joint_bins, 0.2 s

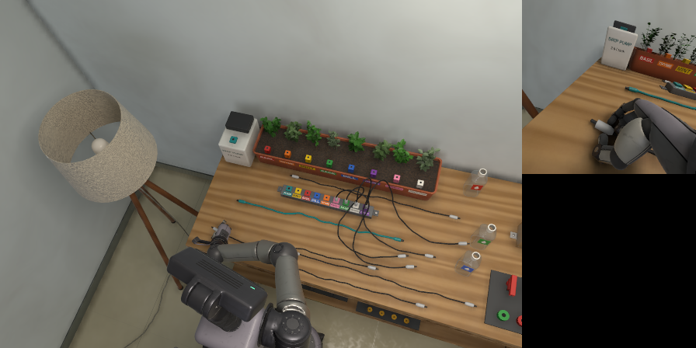R joints 65 -18 61 75 18 67 -30, 384 293 798, 12 53 -84, 97 -23 0, 10, tips 15 23 90, 15 55 91, 5 37 62, -8 34 55. Torso joints 820. Base. Camera -33 -305 2460, 38 27 -89, 33 -93 -15

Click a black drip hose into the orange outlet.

128 128 128 128 128 128 128 37 128 128 128 128 128 128 128 128 128 128 128 128 128 128 128 128
